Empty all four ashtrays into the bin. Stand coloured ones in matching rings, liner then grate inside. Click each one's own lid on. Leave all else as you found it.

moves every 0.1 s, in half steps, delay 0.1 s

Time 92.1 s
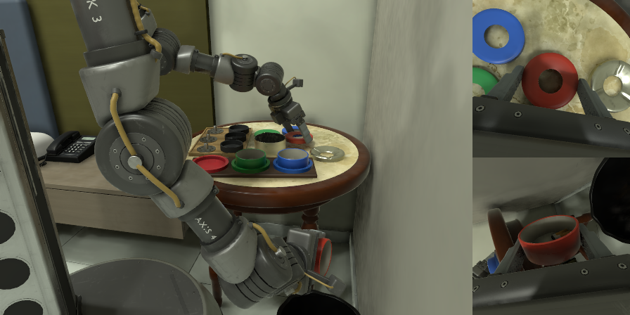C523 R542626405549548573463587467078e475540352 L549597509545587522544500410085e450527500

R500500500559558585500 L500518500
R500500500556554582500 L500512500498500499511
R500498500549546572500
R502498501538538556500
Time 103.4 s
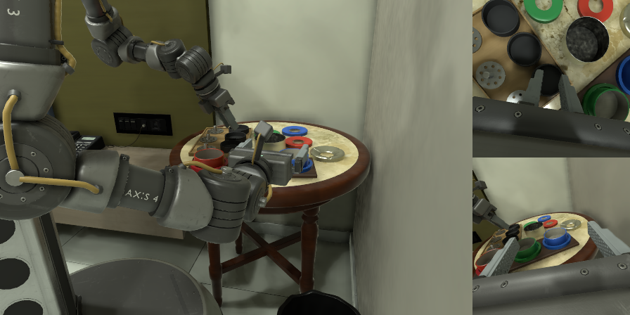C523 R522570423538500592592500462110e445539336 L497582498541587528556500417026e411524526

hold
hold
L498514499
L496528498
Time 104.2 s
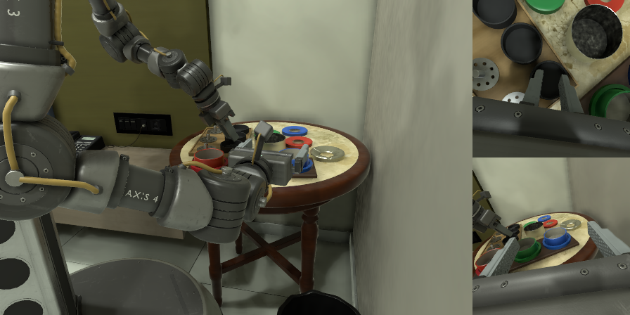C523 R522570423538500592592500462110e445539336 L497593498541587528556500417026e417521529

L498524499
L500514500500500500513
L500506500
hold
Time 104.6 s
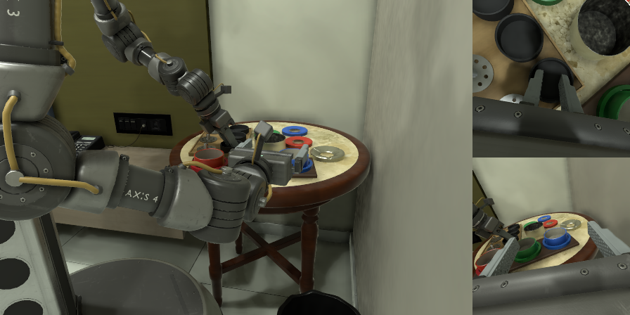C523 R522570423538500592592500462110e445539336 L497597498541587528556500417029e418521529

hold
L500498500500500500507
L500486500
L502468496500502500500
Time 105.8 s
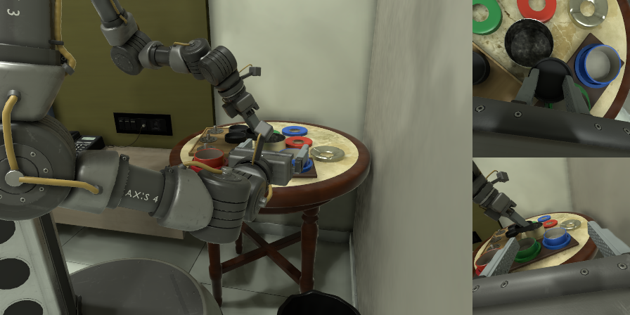C523 R522569423538500592592500462110e445538336 L520582477547587515531500405039e431529512

L580500428500528500500e576498453
L573500434500524500500e570494456
L555500450500518500500e551492468
L534500467500512500500
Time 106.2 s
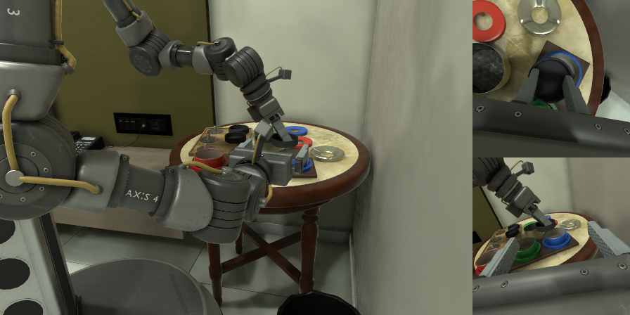C523 R522570423538500592592500462110e445538336 L535582464549587507514500401039e446528503

L515500485498506499500
hold
hold
hold
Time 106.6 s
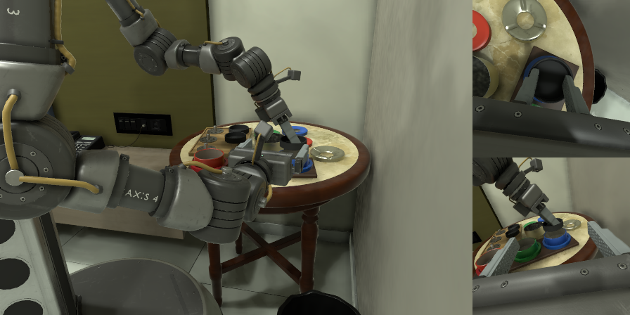C523 R522570423538500592592500462110e446538336 L537582462549587505511500401039e447528502

hold
hold
L500514500
L500530500
L502540501
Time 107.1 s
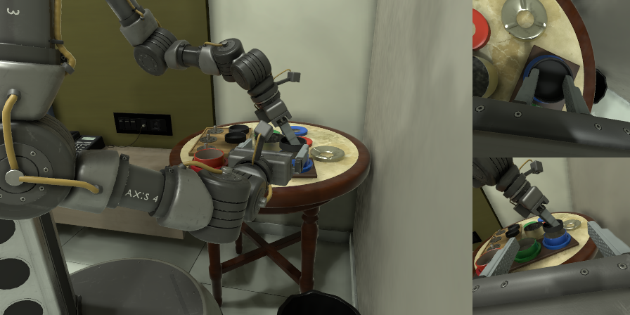C523 R522570423538500592592500462110e446538336 L537585462549587505511500401039e448527502

L502542501
L500538500
L498532499
L498520499
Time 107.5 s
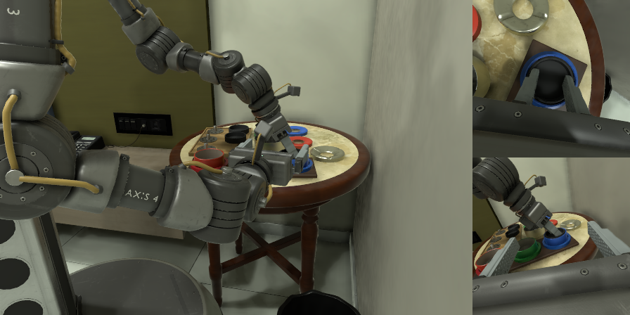C523 R522570423538500592592500462110e446538336 L537593462549587505511500401039e449527502

L500512500
L500506500
hold
hold
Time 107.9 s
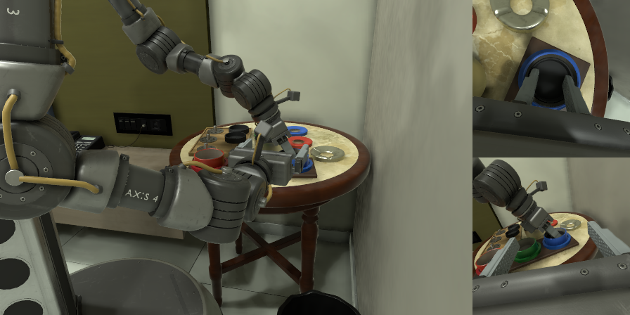C523 R522570423538500592592500462110e446538336 L537595462549587505511500401039e449527502

L500502500502500501490
L500502500502500501490
L500502500500500500490
hold
L500496500
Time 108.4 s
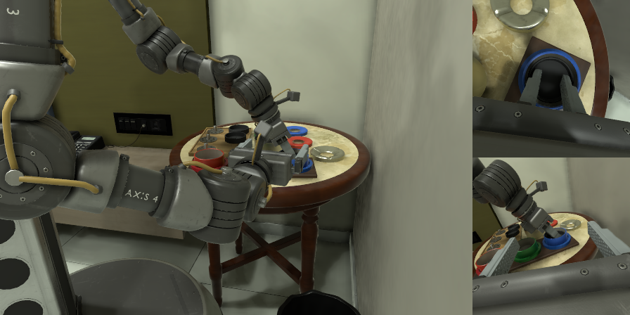C523 R522570423538500592592500462110e446538336 L537595462549587506511500401029e450527502

L500484500
L499470502
L497446501500498500500
L489428506500496500500
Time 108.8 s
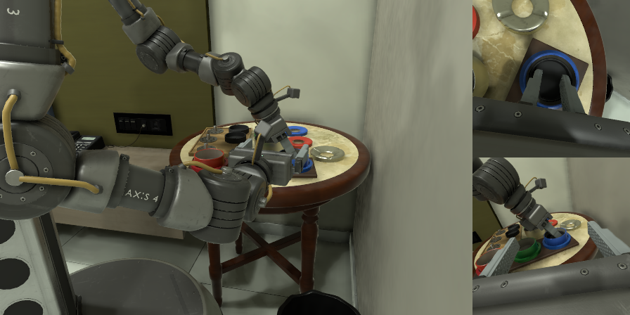C523 R522570423538500592592500462110e446538336 L537591462549587506511500401029e449527503

L461436524500486500500e453518508
L432458544500476500500
L412482555500470500500
L409498558500468500500
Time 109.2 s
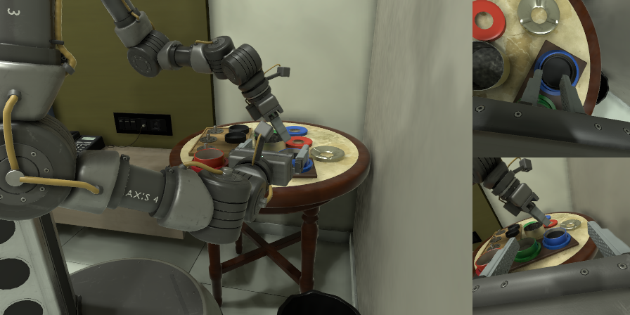C523 R522570423538500592592500462110e446538336 L529580467549587510521500402029e440529505

L406508559502468501500
L408508560502468501500
L408508560500468500500
L406508559499468502500
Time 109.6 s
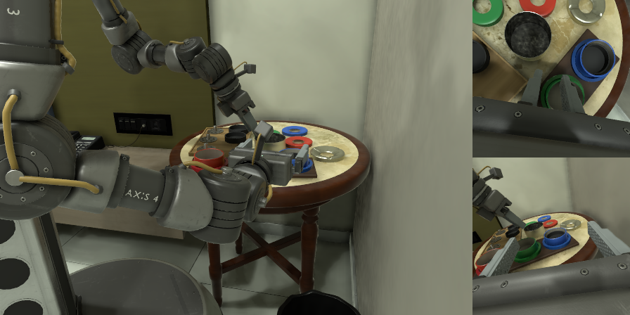C523 R522570423538500592592500462110e446538336 L508580481545586523545500411029e424526521

L409508558499468502500
L407508557500468500500
L414506556500470500500
L424506549502474501500
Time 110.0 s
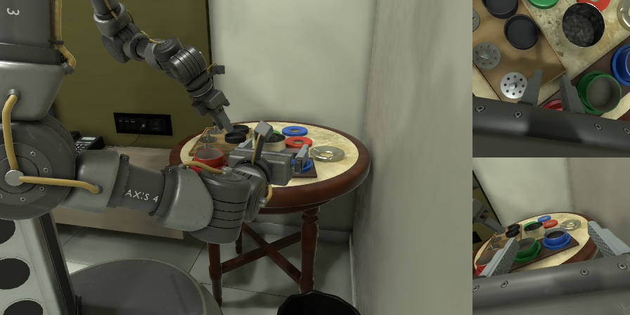C523 R522569423538500592592500462110e446538336 L488581493539587532564500424029e416517534

L442506533501482503500
L463502523500488500500
L481504509
L496500505500498500500
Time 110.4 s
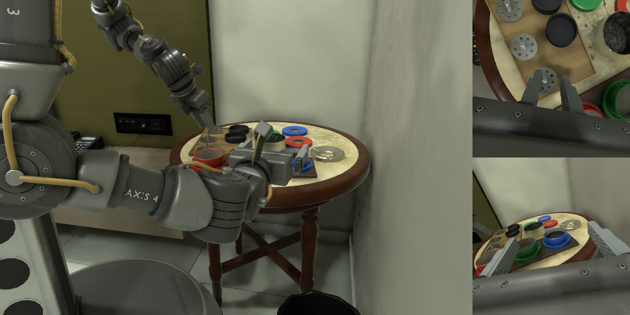C523 R522569423538500592592500462110e446538336 L477582500534587536573500432029e413512539

hold
hold
L502514501
L502530501
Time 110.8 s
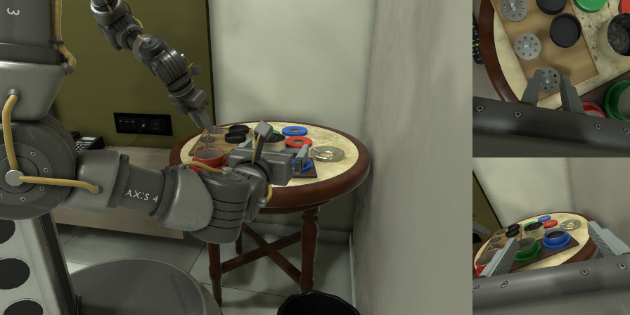C523 R522569423538500592592500462110e446538336 L477582500534587536574500432029e413513539

L502544501
L501550498
L500546500
L500538500
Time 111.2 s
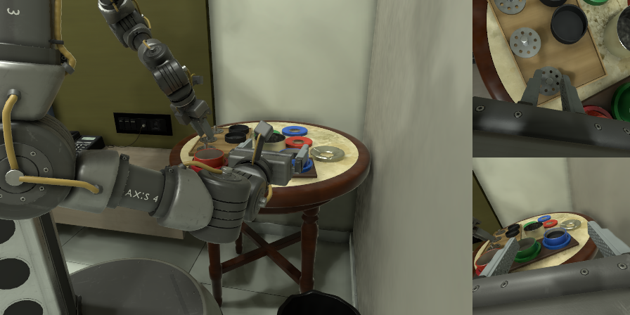C523 R522570423538500592592500462110e445538336 L478592500534587537574500432029e422511539

L498526499
L499516497
hold
L500502500
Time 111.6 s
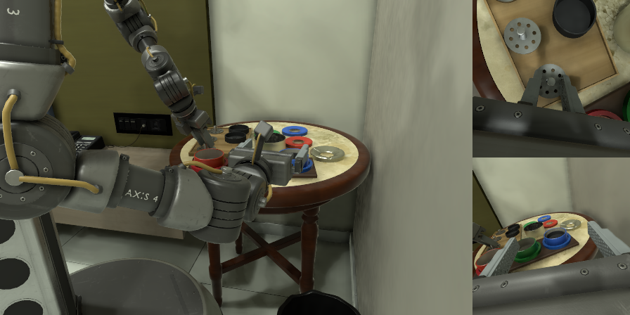C523 R522570423538500592592500462110e446538336 L478597500534587536574500432029e425511538

hold
L499500502500500500471
hold
hold
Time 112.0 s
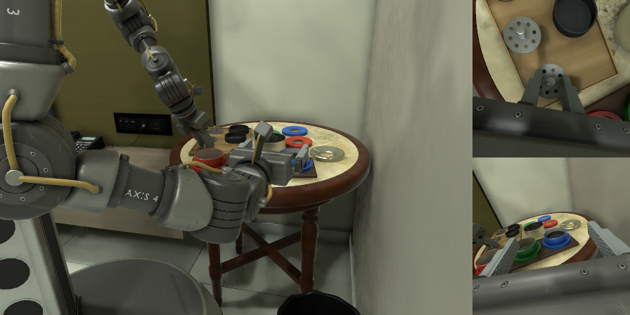C523 R522570423538500592592500462110e446538336 L477597500534587536574500432023e425511539

hold
hold
hold
L500498500
L500486500
